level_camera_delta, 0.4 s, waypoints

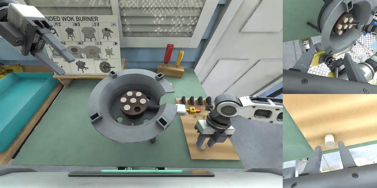R 273 453 80, -1 93 -37, 100 0 -2, 36. L -225 163 234, 59 74 -33, 78 -63 0, 62. Base. Head 0 52. Camera 496, 0 79 62, 100 0 0

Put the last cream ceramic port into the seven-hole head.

R501515500 B500500500 E501499
